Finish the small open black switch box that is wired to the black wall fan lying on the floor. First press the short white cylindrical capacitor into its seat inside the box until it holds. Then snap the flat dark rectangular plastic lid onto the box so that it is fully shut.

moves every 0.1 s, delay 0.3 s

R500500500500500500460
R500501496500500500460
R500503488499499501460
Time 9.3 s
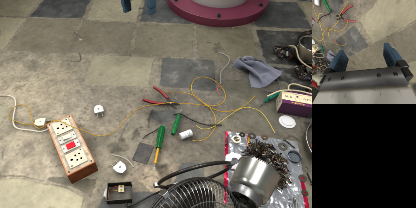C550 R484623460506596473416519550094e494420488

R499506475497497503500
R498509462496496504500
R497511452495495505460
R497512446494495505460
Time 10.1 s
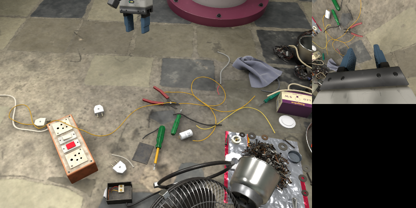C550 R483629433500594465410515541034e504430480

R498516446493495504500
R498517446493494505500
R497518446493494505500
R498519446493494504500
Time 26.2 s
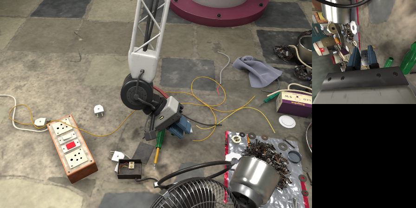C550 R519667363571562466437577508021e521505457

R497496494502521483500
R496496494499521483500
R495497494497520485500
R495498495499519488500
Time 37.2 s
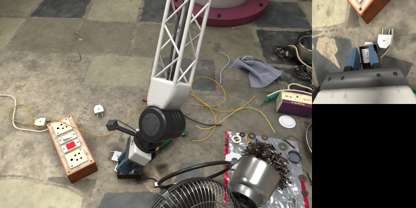C550 R471677340441579481502524597026e538528455

hold
hold
hold
hold
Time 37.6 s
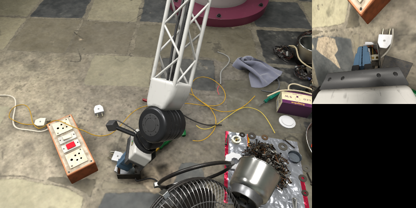C550 R471677340441579481502524597000e538528455

hold
R499502500
R499505500
R500506501e503514507
R500505501e503514508
R500506501e503514507
R500508501e502513506
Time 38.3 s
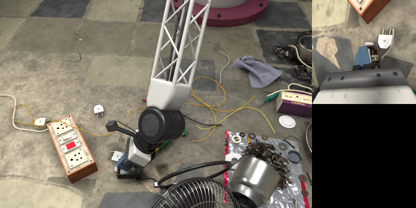C550 R471678340441579481502524597000e539531456

hold
R500508502
hold
hold
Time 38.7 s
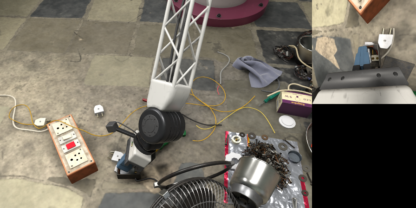C550 R471678340441579481502525597000e539533457

hold
R501505502
R501501502
R505492502501499500500
R510484503501497500539e498457481
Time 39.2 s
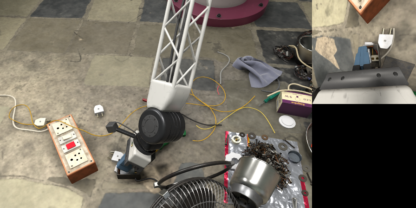C550 R471678340441579481502524597000e539533457

R516480506502493500500e498444476
R521485513503489499500
R525489518504487499500
R527493522505484500500
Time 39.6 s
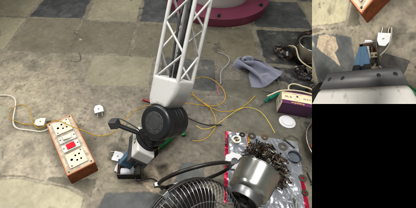C550 R474674341442579480498524597000e539524454

R529497526507481500500
R532499530507479500500
R535500533508477500500
R538503535508476501500
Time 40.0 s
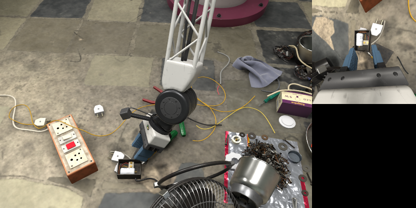C550 R486670350448581472474516595039e540500447

R538504535508475502500
R536506533507477502500
R526505525505483501500
R516504516503489501500e504494503
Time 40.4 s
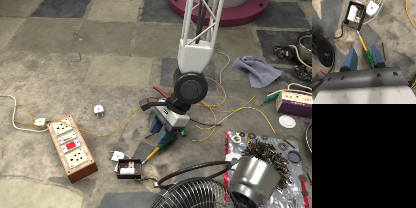C550 R502671364457583465443505582039e544489449

R507501507502495501500e501496499
Re500499499
hold
hold
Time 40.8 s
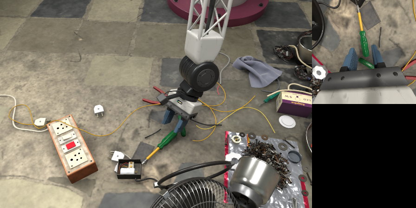C550 R510673372462585462429500570039e547487451

hold
hold
R500500500
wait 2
R498504497500500500497
R494509494
R491515491
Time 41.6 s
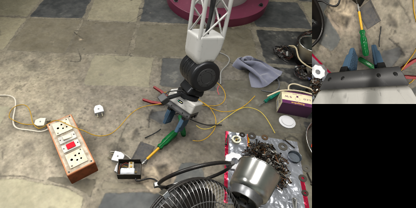C550 R510672372462585463429500570039e547487451

R489519489
R491520491
R494517494
R497512496
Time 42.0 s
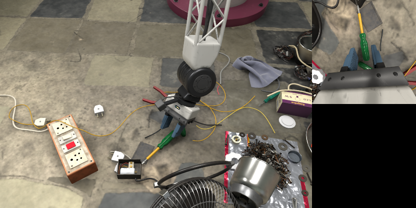C550 R507678368462585463429500571036e545494451

R499508498
hold
hold
hold
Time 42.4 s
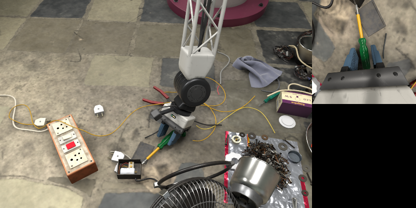C550 R505683366462585463429500571036e544501451

R500500500500500500494
hold
hold
R500500500500500500494
R500500500500500500494
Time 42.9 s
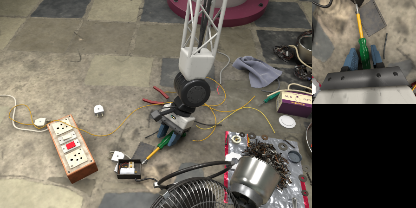C550 R505684366462585463429500571034e544501451

R500500500500500500494
R500500500500500500494
hold
hold
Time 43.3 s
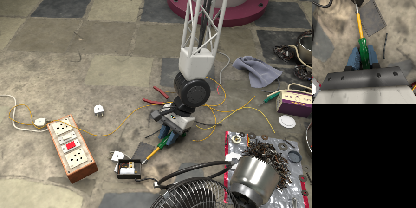C550 R505684366462585463429500571022e544501451

R500500500500500500494
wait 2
R500499501500498500500
R499497502500495500500
R498496502500490500500
R497497502500485500500
R496498502500482499500
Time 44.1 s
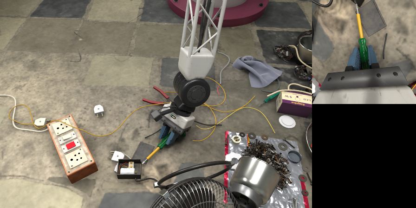C550 R505683367464585461427500568022e544501452

R495499503500482499500
R496500503499485500500e499517536
R498501502499490500500e502517530
R498500500500493500500e505520531
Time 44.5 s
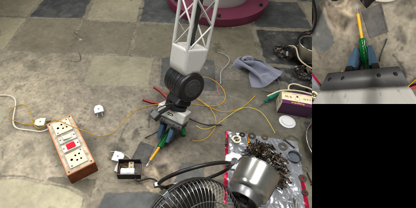C550 R503682368474585454413500549022e542503463

R498500501500493500500e508524536
R497500502500493500500e508526537
R498500502500493500500e507524533
R499500501500494500500e503515520
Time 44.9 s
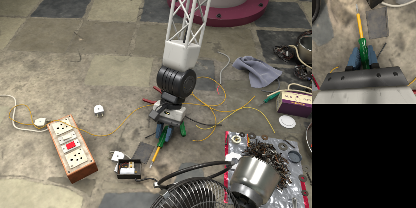C550 R503683368480585451408500538022e543509472

R500501501499494500500e499507509
R499501501499494500500e497503503
R499502501500494500500
R499502501500494500500
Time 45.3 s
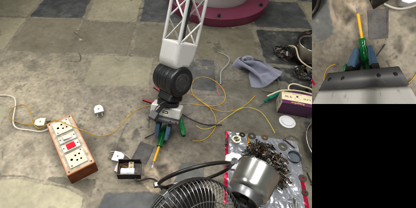C550 R502683369484585450404500529022e545517484

R499501501500495500500e497503503
R498502501500496500500e497503502
R498502500500496500512e497503501
R499502501e498503501
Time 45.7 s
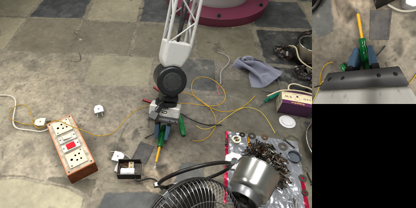C550 R501683369488585448402500522022e544518485

Re499501501
hold
hold
hold
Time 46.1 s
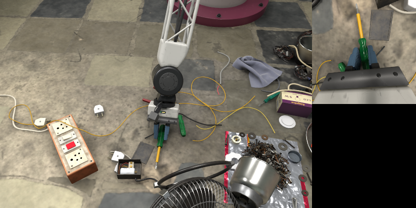C550 R501684370490585448402500518030e543519485

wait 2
R500497500
R500493500500500500503e499491498
R499487499499500500500e498486497
R498485499499501500500e498484497
R498489498e497486495
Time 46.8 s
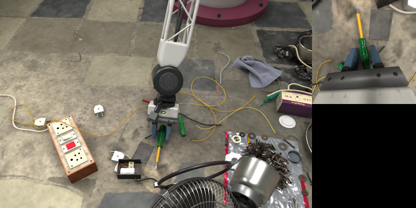C550 R501684370490585448402500518034e543519485

R499496499e497490492
Re496493491
Re496493491
Re497494492
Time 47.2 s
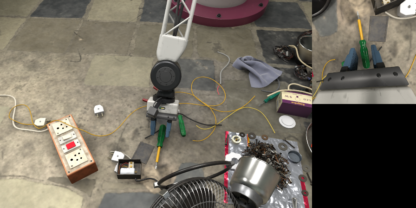C550 R500678369490584447402500519037e542513484

Re497494492
Re496493491
Re496493491
Re496493491
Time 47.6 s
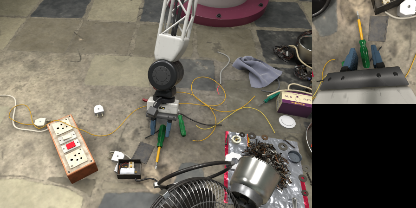C550 R500678369490584447402500519037e540509480

Re496493490
Re496493490
Re496493489
Re495492488
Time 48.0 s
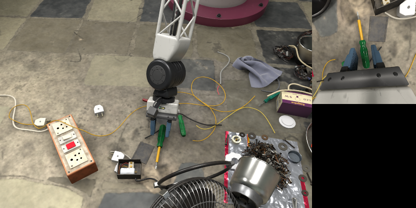C550 R500678369490584447402500519037e539506476

R500500500e495492487
R496498498499502500525e497496495
R489493495497506500500e502506511
R482492492495509501500e507518526
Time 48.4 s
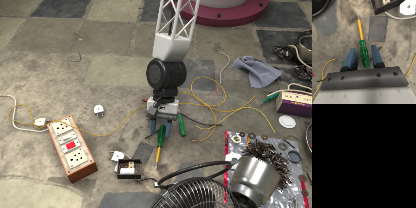C550 R500678369490584447402500519037e537504473

R479493490494510502500e510529534
R481496491495510502500e511533533
R485497493496508501500e507524522
R489498495497506500500e502513510
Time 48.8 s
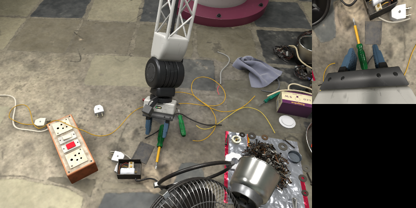C550 R495676367484581444404500528058e539509480

R494499498498503500500e500506504
R497499499e500503502
Re500502502
Re500501501
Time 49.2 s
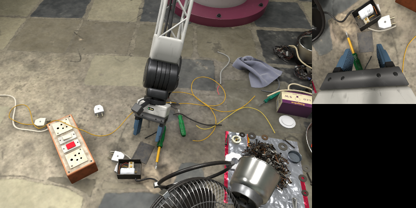C550 R489675364477579442408501538062e540515485

Re500501500
hold
hold
hold
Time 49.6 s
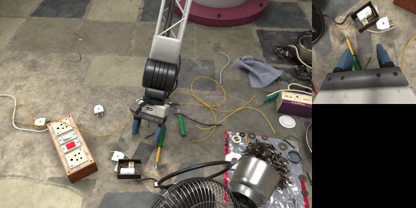C550 R489675364477578442408501538062e540515485

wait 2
R499503497500500500497e500504498
R497506493e499509496
R495510488e498516494
R494514486500501500500e498521493
R494515487e498521494
R496514491e499519497
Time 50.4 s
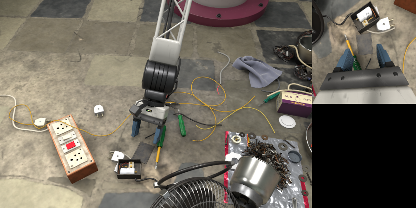C550 R488676362477578442408501538062e539519483

R498511496e500515500
R499509499e501511501
R500507501e501508501
R500504500e501505501
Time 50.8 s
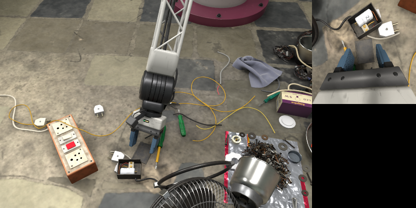C550 R486682357476578442408501539059e539527481

Re501503500
Re501501500
Re499500498
R500501499499500500497e499500498
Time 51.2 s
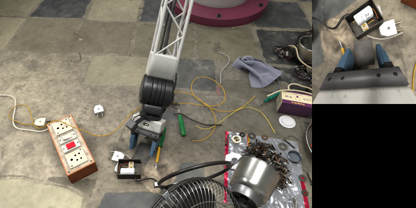C550 R485685357476578442408501539059e539529481

Re499499498
hold
R500501499500500500500
hold
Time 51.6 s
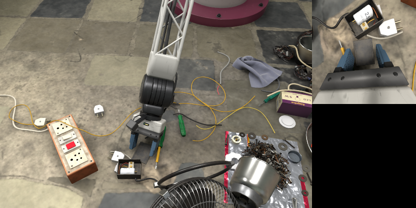C550 R486685357476578442408501539059e539529482

R501502500500500500497
hold
R500501498499500499497
hold
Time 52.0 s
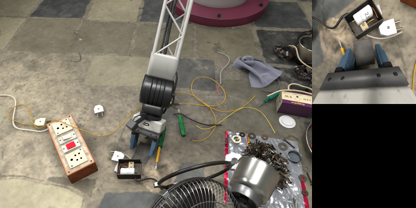C550 R485685358476578443408500539055e540530483

R501501499500500499497
hold
R500501499500500500500
hold
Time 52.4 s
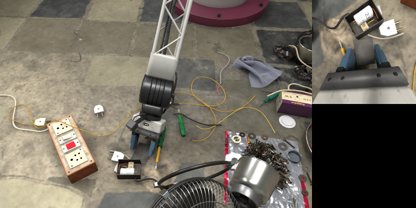C550 R485685357476578442408501539052e539529482

R500500499
hold
hold
hold
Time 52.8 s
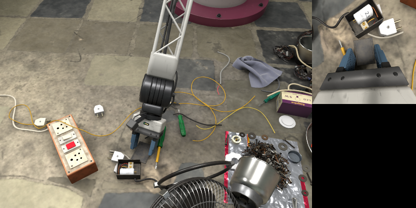C550 R485685357476578442408501539052e539529482

hold
R500496501501499501500
R500491501501496503500
R499484500503486509500
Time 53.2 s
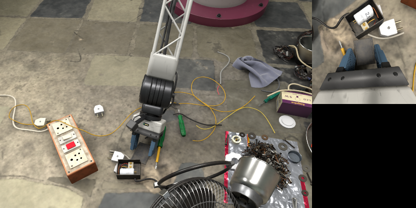C550 R485685357476578442408501539052e539529482

R498480501505475515500
R498480502506467521500
R498484504507462524500
R498489504506460525500
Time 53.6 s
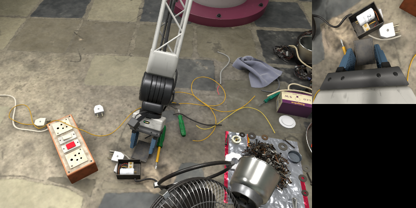C550 R485681358476578442405494531052e538524481

R496489501505459525500
R498494505504459525500
R497491503503460526500
R497493504502461526500
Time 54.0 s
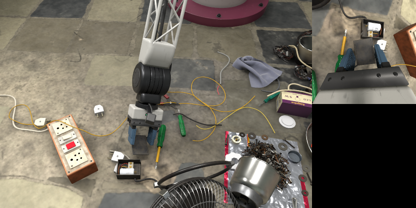C550 R484674359484576437414458471052e532512477

R497494504501462525500e491494502
R498497504500462524500e489494498
R498499503500463524500e491499501
R498501504499464524500e492503503
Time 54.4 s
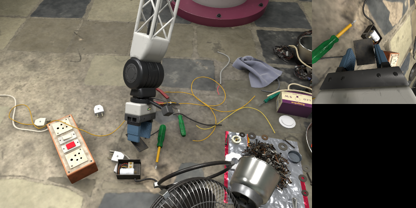C550 R483671361493575434465436431052e529510480

R497502504497464524500e492504502
R497503504496464525500e492506503
R498504504496463526500e492506502
R498503503495463526500e492507503
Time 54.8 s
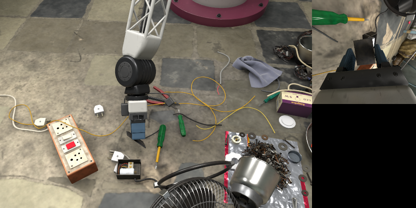C550 R482670362503574432529434430052e526510481

R497502503493463525500e491506501
R498504505493463525500e488502497
R498504505492463526500e486499493
R498505504491465524500e486500492
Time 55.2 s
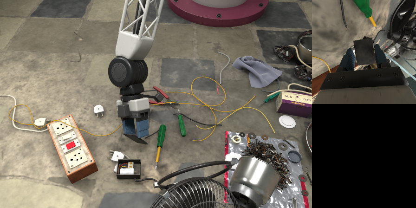C550 R481672363513572432581452465052e522513482

R498508504492470520500e490508498
R498511503494477515500e495515502
R499511502495485510500e497514502
R499511503497491506500e498510501
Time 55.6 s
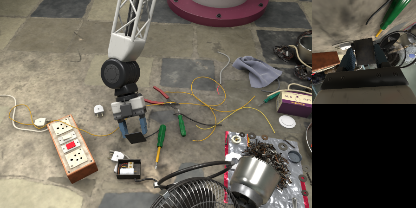C550 R481673365522570432598481511052e518513480

R498507504500496504500
R497504508503499502500
R495501510505500502500
R495502513506500503500
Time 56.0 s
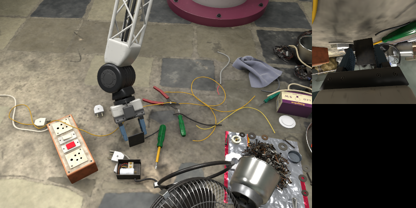C550 R480678367527570434593499537052e516519480

R495505513507500503500
R495507514509500503500
R495509513512500505500
R496510512514501506500
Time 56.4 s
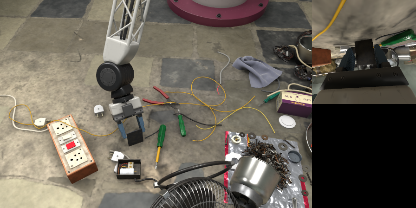C550 R478679371525575439593500538052e514514479

R497509509513501505500
R498507506509500504511
R499502502505500502500
hold
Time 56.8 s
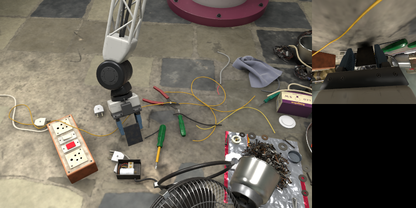C550 R476681376520584449593500537050e512510475

R500500500
hold
hold
hold
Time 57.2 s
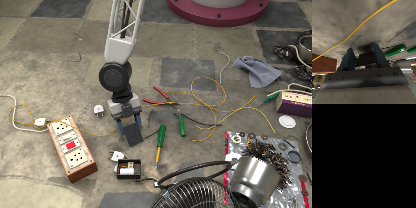C550 R475683377517589457593500537056e511507471

hold
R500496501501500501518
R500492501502500501500
R500493500502500501500e501493499
Re505503506
